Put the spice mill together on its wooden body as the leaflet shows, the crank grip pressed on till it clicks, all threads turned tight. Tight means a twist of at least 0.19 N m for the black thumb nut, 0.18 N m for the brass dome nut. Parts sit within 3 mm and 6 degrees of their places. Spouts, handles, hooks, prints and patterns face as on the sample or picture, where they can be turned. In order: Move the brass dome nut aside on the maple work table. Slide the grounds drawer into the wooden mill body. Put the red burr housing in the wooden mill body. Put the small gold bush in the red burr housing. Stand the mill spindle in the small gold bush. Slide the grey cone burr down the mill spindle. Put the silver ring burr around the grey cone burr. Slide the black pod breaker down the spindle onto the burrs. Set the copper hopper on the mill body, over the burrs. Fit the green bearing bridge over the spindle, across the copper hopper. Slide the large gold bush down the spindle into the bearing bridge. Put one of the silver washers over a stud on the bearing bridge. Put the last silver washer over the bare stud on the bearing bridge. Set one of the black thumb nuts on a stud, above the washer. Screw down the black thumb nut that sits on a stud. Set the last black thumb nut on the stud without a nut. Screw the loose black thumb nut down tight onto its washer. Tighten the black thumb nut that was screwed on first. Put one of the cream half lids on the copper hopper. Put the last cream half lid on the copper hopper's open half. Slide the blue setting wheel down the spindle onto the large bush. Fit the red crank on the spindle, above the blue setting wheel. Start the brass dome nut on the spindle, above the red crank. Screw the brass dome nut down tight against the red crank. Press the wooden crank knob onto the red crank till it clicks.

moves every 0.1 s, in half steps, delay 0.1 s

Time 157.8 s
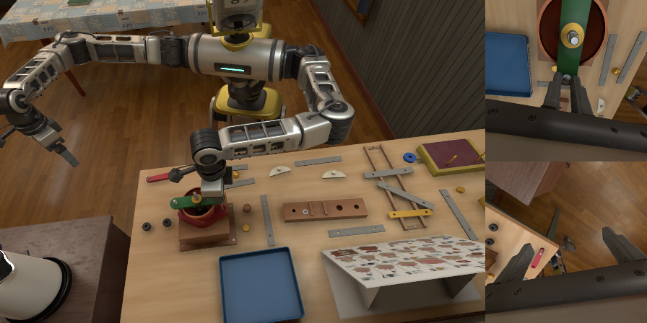C554 R354652369500600500418500558107e362607440 L474656333500600500500500600015e543607353

L500508500
L500510500
L500510500
hold
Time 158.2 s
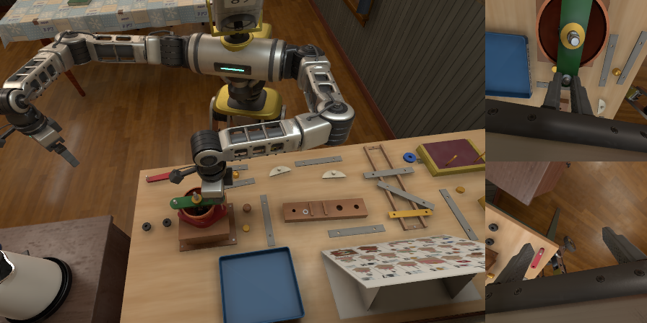C554 R354652369500600500418500558107e362607440 L474658333500600500500500600015e543608353

hold
L500504500500500500514
hold
hold
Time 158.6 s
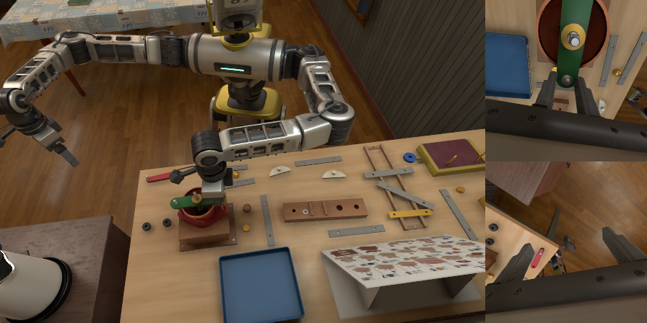C554 R354652369500600500418500558107e362607440 L474658333500600500500500600029e543608353

hold
L500498500
L504476501
L514456502
L549468504500498500500e546476507
L584498506500496500500e581494509
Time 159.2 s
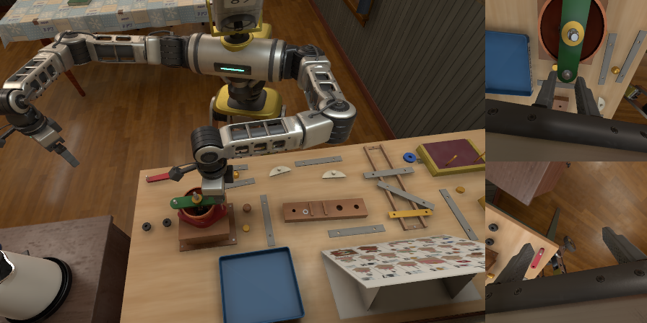C554 R354652369500600500418500558107e362607440 L476652333500600500500500600029e547605354

L603522505500494500500
L604536508500496500504
L602542509502496501500
L602542507502496499500
